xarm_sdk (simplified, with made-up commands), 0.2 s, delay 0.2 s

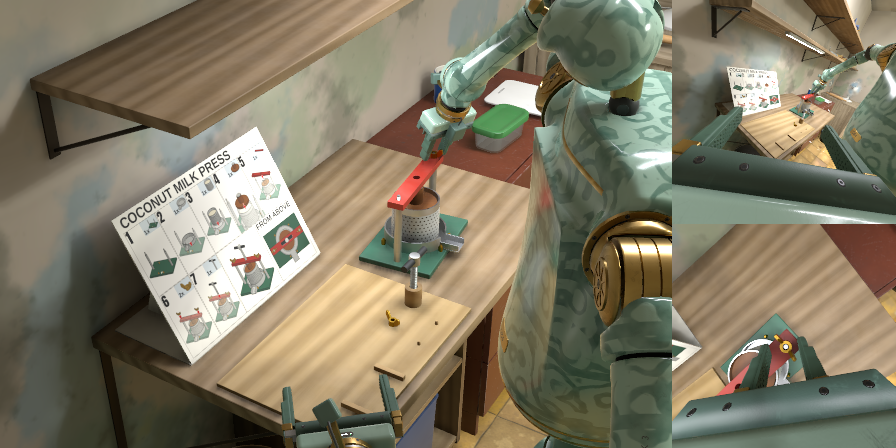R 218 -701 181, 23 -30 -93, -81 -58 -1, 37. L 379 225 343, 16 -98 -7, -99 -16 5, 110. Base. Camera 321 1128 1175, 5 -84 -54, -100 -5 -2
right.set_servo_cartesian([218.3, -701.2, 181.5, -179.3, -22.1, -54.7])
right.set_gripper_position(289)
left.set_servo_cartesian([379.1, 224.8, 342.7, 145.1, -85.1, -45.8])
left.set_gripper_position(850)
base.move(0.0, 0.0, 0.0)

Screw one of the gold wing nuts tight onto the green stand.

right.set_servo_cartesian([217.8, -704.3, 180.1, -179.3, -22.0, -54.7])
left.set_servo_cartesian([379.6, 224.5, 342.6, 145.1, -85.1, -45.8])
base.move(0.1, -0.1, 0.0)
